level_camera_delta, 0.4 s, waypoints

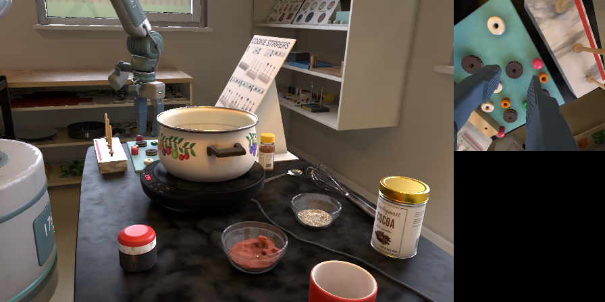R -242 313 1109, -8 100 4, -88 -9 48, 43. Base. Camera 397, 1 32 95, 100 -2 0

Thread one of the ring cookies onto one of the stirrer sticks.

R506516501500499500500 B500500500
